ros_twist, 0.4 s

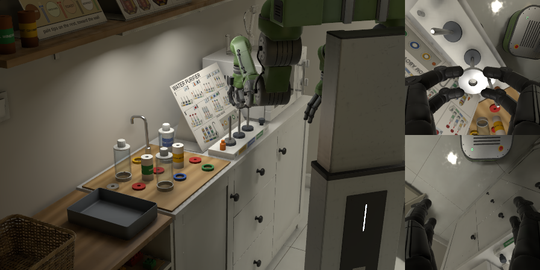R 366 -131 971, 0 0 -100, 0 100 0, 126, tips 18 -74 147, 18 74 147, -18 74 147, -18 -74 147. L 594 142 960, 0 0 -100, -99 -14 0, 27, tips 19 22 130, 18 -21 130, -18 -20 130, -18 21 131. Base. Camera -1525 891 1749, 89 -25 -38, -27 -96 -1

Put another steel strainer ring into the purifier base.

right_twist: {linear: {x: 0.000, y: 0.000, z: 0.000}, angular: {x: 0.00, y: 0.00, z: 0.00}}
right_gripper: {position: 0.126}
right_thumb: {thumb_x: 0.000, thumb_y: 0.000, thumb_z: 0.000}
right_index: {index_x: 0.000, index_y: 0.000, index_z: 0.000}
right_middle: {middle_x: 0.000, middle_y: 0.000, middle_z: 0.000}
right_ring: {ring_x: 0.000, ring_y: 0.000, ring_z: 0.000}
left_twist: {linear: {x: 0.001, y: 0.002, z: -0.014}, angular: {x: 0.00, y: 0.00, z: 0.00}}
left_gripper: {position: 0.012}
left_thumb: {thumb_x: 0.000, thumb_y: 0.000, thumb_z: 0.000}
left_index: {index_x: 0.000, index_y: 0.000, index_z: 0.000}
left_middle: {middle_x: 0.000, middle_y: 0.000, middle_z: 0.000}
left_ring: {ring_x: 0.000, ring_y: 0.000, ring_z: 0.000}
cmd_vel: {linear: {x: 0.000, y: 0.000}, angular: {z: 0.000}}
